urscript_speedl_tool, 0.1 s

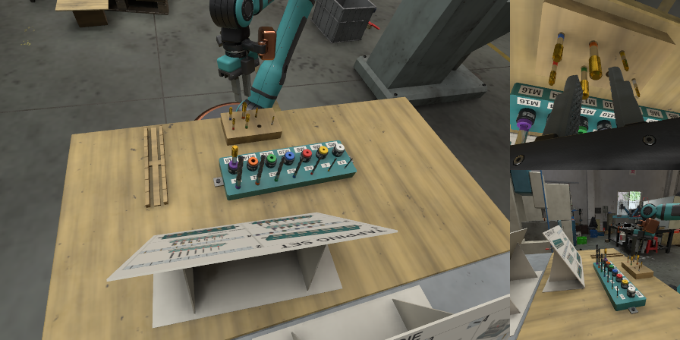R 18 506 605, 18 97 -18, 68 1 73, 27. Camera 627, 9 83 56, 99 -11 0

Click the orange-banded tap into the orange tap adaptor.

speedl(in_tool([-0.033, 0.003, 0.076, 0.00, 0.00, 0.00]), a=5)
rq_move(192)
